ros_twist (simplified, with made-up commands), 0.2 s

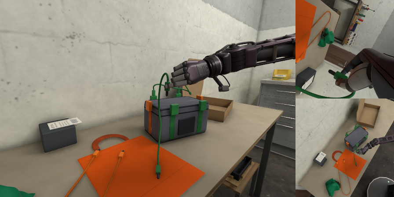R 435 -391 254, 91 -15 -38, 16 99 0, 2, tips 14 29 105, 13 50 106, 5 37 53, -9 36 47, -18 35 43. Base. Camera 352 44 314, 32 -92 -22, -94 -33 1

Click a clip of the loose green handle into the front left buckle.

twist: {linear: {x: -0.003, y: -0.186, z: -0.078}, angular: {x: 0.00, y: 0.00, z: 0.00}}
gripper: {position: 0.000}
thumb: {thumb_x: 0.000, thumb_y: 0.000, thumb_z: 0.000}
index: {index_x: 0.000, index_y: 0.000, index_z: 0.000}
middle: {middle_x: 0.000, middle_y: 0.000, middle_z: 0.000}
ring: {ring_x: 0.000, ring_y: 0.000, ring_z: 0.000}
little: {little_x: 0.000, little_y: 0.000, little_z: 0.000}
cmd_vel: {linear: {x: 0.000, y: 0.000}, angular: {z: 0.00}}
